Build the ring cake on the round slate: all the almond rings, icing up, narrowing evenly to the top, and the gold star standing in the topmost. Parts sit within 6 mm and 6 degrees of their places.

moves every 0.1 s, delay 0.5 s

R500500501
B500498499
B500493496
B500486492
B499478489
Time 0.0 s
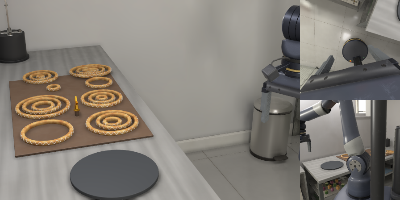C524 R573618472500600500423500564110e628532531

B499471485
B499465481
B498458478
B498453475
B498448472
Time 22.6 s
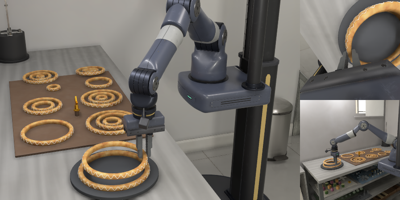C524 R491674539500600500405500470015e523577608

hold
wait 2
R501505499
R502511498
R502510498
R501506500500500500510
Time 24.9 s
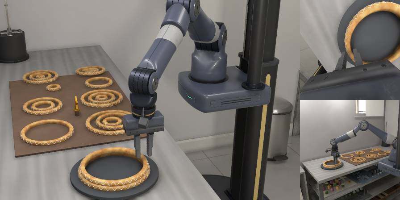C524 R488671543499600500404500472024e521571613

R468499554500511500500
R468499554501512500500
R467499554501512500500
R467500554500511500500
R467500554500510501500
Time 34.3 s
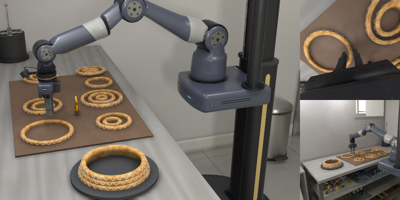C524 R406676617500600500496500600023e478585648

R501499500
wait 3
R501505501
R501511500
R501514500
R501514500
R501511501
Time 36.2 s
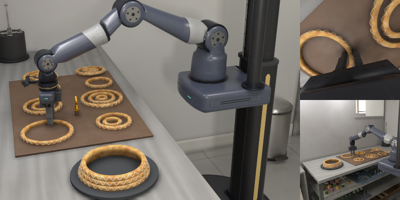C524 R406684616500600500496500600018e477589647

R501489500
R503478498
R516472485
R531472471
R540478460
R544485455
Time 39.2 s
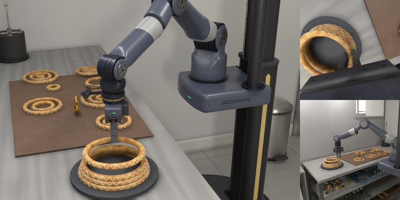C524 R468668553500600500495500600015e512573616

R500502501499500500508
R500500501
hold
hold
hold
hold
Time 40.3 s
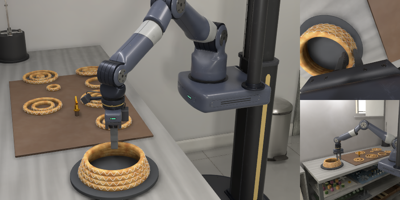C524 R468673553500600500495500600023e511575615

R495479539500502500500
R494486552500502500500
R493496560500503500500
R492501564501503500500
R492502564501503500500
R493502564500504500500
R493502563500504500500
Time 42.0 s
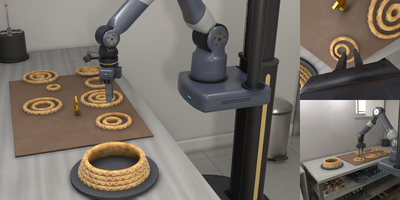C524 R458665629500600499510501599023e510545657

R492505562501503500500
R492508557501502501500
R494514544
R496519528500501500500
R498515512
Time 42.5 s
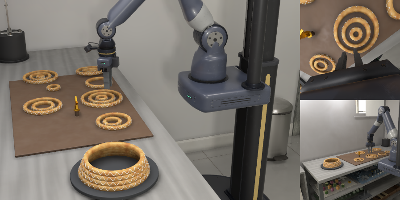C524 R454667663500600500517500598023e508543673

R499509504
R500503500
hold
R501500500
hold
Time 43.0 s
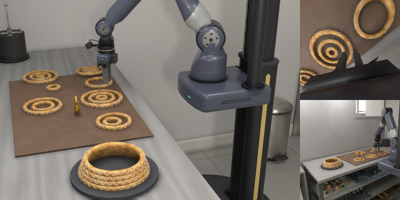C524 R451673690500600499521501598023e502547685

hold
hold
hold
hold
R501500499
hold
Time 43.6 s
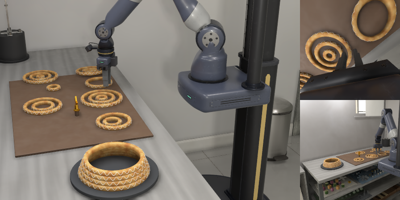C524 R450676690500600500521500598023e500548686

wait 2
R501506499
R501512498
R501515498
R501514499
R501511500
R501507500
hold
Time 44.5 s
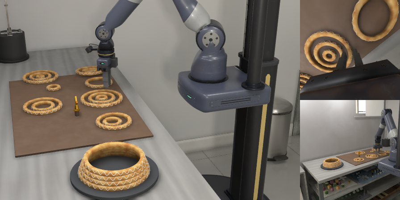C524 R451679690500600500521500598023e498550686

hold
R501499500500500500477
hold
hold
hold
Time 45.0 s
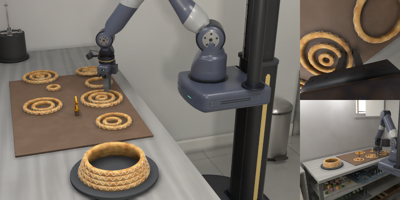C524 R451684689500600500521500598023e495553686

hold
hold
R500490501
R500479499
R502465491500501501500
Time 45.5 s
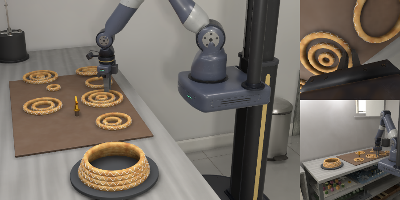C524 R451684689500600500521500598014e495553686

R505456481500502500500
R508455468500502500500
R509462456500502500500
R511477448500503500500
R512488442499503500500
R512495439499503499500
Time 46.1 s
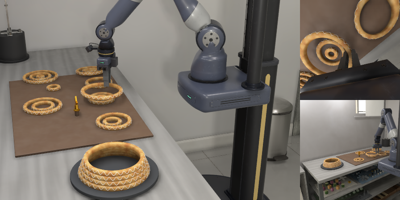C524 R451673687500600500522500598013e500548684

R512499439499503499500
R512500439499504500500
R512499440499504500500
R513499439499503500500
R512500439499503500500
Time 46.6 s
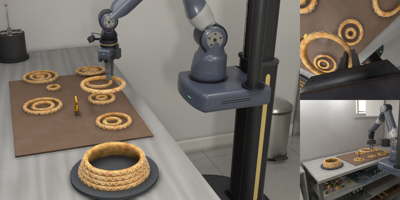C524 R457658657500600501528499596013e515539671

R512500439499504500500
R512500438499504500500
R512499438499504500500
R512499439499504500500
R512499439498503500500
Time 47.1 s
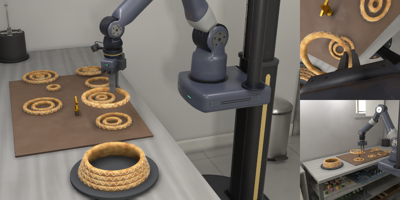C524 R463658626500600501533499594013e516541659

R512499441498503500500
R512499439499503500500
R512499440499502500500
R512501441499502500500
R511505445499502500500
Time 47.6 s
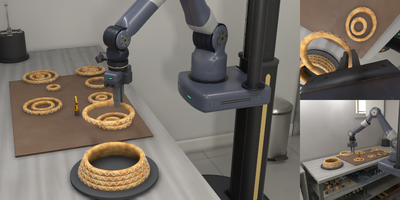C524 R470658592500600501540499591013e517547642

R508512460499502500500
R505516475
R503513489
R501508498
hold
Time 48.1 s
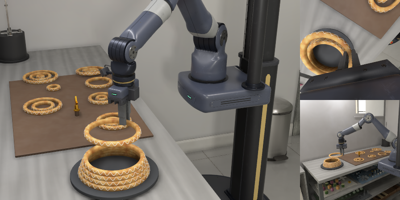C524 R476658559500600501545499589013e518560624

hold
hold
hold
hold
R500498502
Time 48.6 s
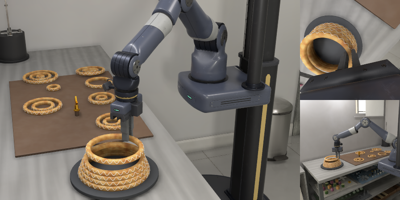C524 R478665549500600500546500589013e517570615

hold
R500499502
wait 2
R501505501
R501510501
R501510501
R500506501500500501511
R500503501
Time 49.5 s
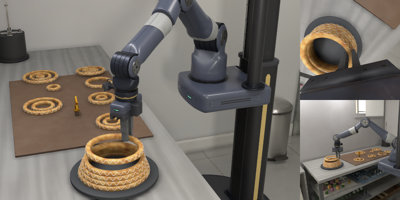C524 R478665549500600500546500589013e517570615

hold
hold
hold
hold
R501490501
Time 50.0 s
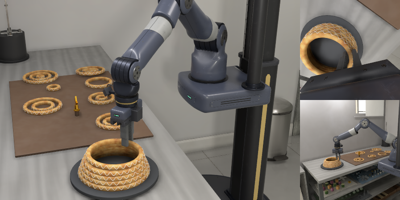C524 R478669549500600501546500589022e517572614

R499480504
R492475519500501500500
R484476536500503500500
R477484549500504501500
R474493555501505502500
R473498558501506502500
R473499558501506501500
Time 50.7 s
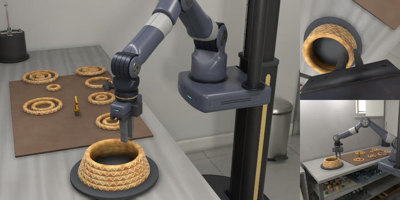C524 R477663552499600501546500589024e517567618

R473499558502506501500
R473500558502507502500
R473499558502507503500
R473499559502507502500
R473499559502508502500
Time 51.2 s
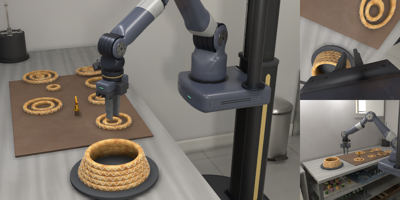C524 R464659579497600501554501584024e514557631

R473499558502508502500
R473499558502508502500
R472500559502508502500
R472499558503508503500
R473500558503508503500
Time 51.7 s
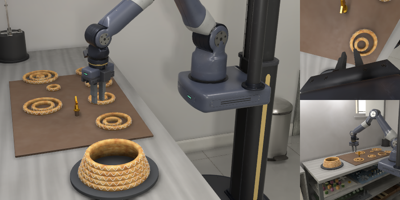C524 R449659610495600505565500576024e509551646

R473501558503508502500
R473503557503508502500
R473504558503509502500
R473505558502508502500
R474506557502508502500
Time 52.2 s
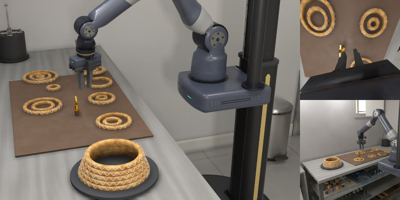C524 R432659646492599510577500564024e501550662

R473505558503508502500
R473505557503507502500
R473505557503507501500
R473505558502507501500
R473505557502506502500
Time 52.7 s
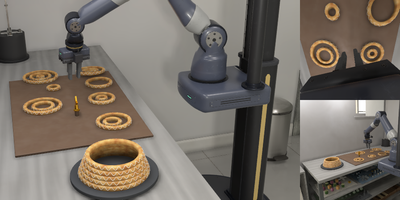C524 R417662678491598515586500551024e492555675

R473506558502506502500
R474506557502506501500
R474508557502505501500
R476510552502504501500
R482515539502503501500
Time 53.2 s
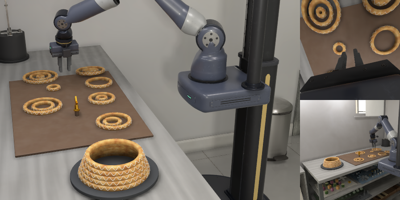C524 R403665706491598520592500540024e483565686

R488520525
R495516511
R499508502
R500502499
R501500499
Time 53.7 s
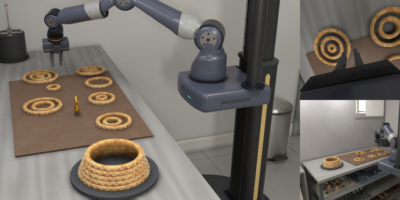C524 R388671738493597524595500531024e472590702

hold
hold
hold
hold
hold
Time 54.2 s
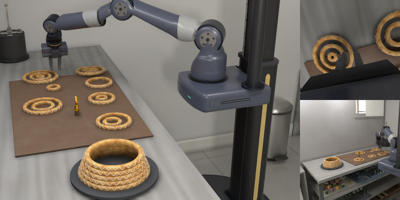C524 R387676741492597524595500531024e470596704

R501499499
R502499498
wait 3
R502505500
R504511499
R504513499500501500500
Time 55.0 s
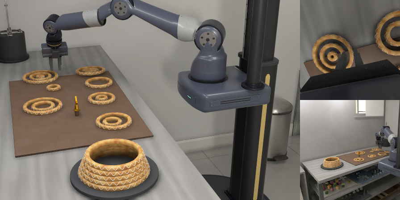C524 R387676740492597524595500531024e470596704

R502512500
R501510500
R501506500
hold
hold
R501499500500500500476
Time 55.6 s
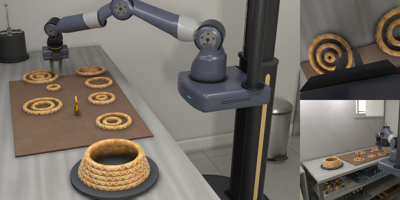C524 R388680740492597524595500530024e470596704

hold
hold
hold
hold
hold
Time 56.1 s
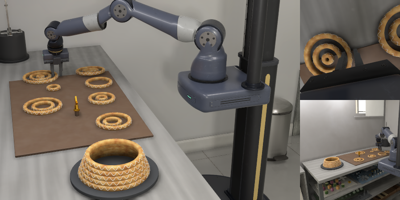C524 R388683740492597525595500530024e470598704

R501489500
R502479497
R509472482500498501500
R518470464500496500500
R524475452500496500500
R527483445500495500500
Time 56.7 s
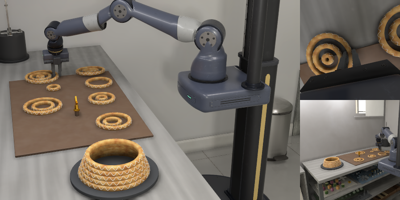C524 R388682740493597525595500530015e470598704

R528487442500495500500
R528487442500494500500
R528488444499494500500
R528488443499494499500
R527488444499493499500
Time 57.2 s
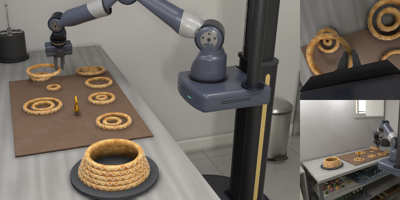C524 R396670723491596524594500535015e475579697

R527489444500492500500
R527489444500493500500
R527490443499493500500
R527492443499492500500
R528493442499491500500
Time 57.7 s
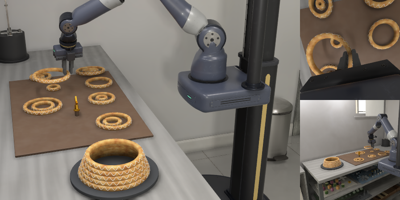C524 R412663689488597523588500548015e489558678

R528495442500492500500
R527497444500492500500
R527497444499492499500
R527496443499492499500
R527497442499492500500
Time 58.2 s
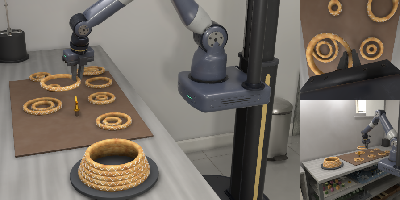C524 R425659660484596521581500559015e498551667

R527497443499492500500
R527497443499492500500
R527497443500492500500
R527497444500493500500
R527497444499493500500
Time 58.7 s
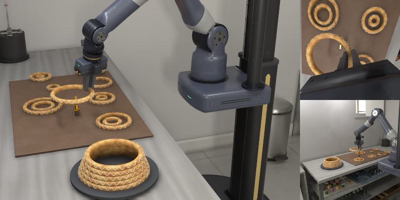C524 R440657628482596519571499571015e507548653

R527497444499493500500
R527496444499494500500
R527496443499494500500
R527497443499494500500
R527499445499495500500
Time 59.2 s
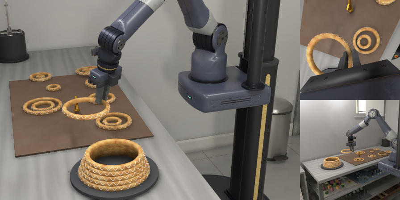C524 R455656596479596516559499580015e515551639

R526502448500496500500
R520510459500497500500
R513516474499498500500
R506514489
R501508498
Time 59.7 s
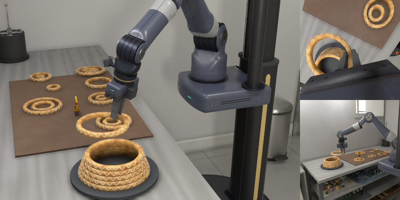C524 R471655561477597513549500587015e522561620

hold
R500500502
hold
hold
hold
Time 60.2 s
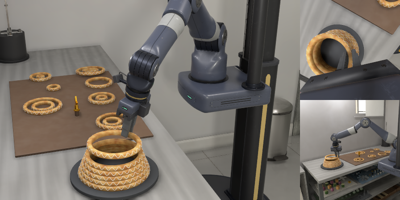C524 R478661548477597512546500589015e524570612

hold
hold
R500499502
hold
R500498502
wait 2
R501505501
R501511500
R501510500
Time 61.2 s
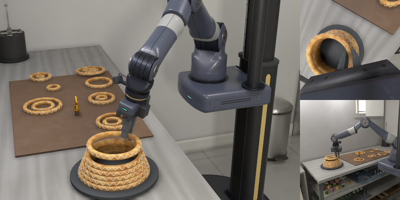C524 R477661548477597512546500589015e524570612

R501506501500499500510
R501503501500499500509
hold
hold
hold
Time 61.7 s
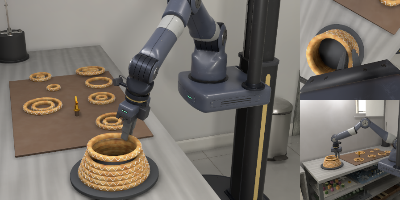C524 R477664548477597512546500589015e523572611

hold
R501488502
R499478505499501500500
R488475519
R476479536499500499500
R468487548499500497500
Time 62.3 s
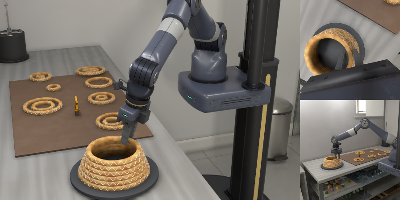C524 R477666548477597512545500589024e523572611

R465496554499500497500
R463501556499500497500
R464501555499500497500
R465501554499500497500
R464501555498500497500
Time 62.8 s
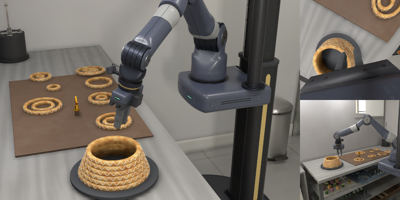C524 R470656559478597511546501589024e522564618

R464501555498500497500
R464501555498500497500
R464501555499500497500
R465501555499500497500
R465501554498500497500
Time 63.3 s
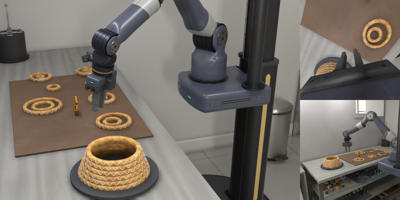C524 R448657591485599508546500589024e510555637

R464501555498500497500
R464502554499500497500
R464504555499500497500
R465508554499500497500
R465512553499501497500
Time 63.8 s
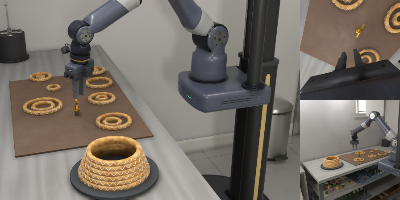C524 R428658621491600504546501589024e498555652

R466518551499501498500
R469523547499500499500
R477527536
R486527522500500499500
R494519510
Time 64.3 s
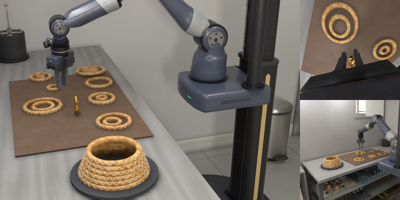C524 R408662651498600501546500589024e484566666

R499510503
R501503499
R501501499
hold
hold
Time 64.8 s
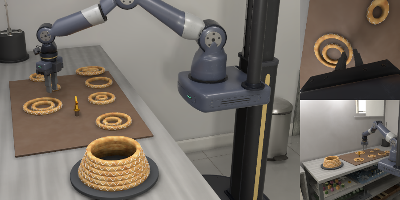C524 R397675668501600500546500589024e474581674

hold
hold
R502499500
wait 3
R503505499
R505511498
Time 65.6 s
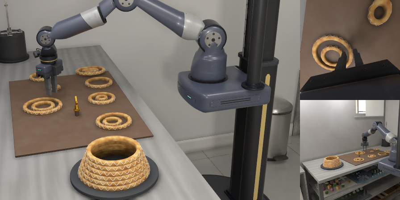C524 R397676667500600500546500589024e473581674

R505514498
R503514499
R501511500
R501507501
hold
hold
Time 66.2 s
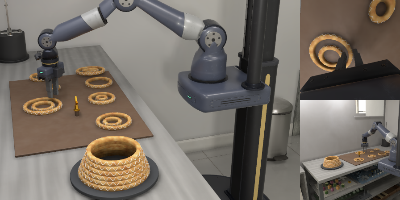C524 R399680667500600500546500589024e473581673

R501499500500500501476
hold
hold
hold
hold
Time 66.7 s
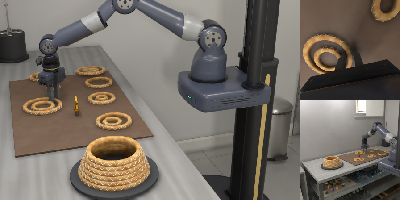C524 R399684667500600500546500589024e472583673

hold
R500489500
R501478499
R506464493
R512456485
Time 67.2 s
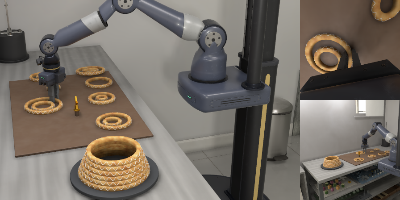C524 R399684667500600500546500589015e473583673

R519456473
R525462462
R530474455
R534485450
R535493450
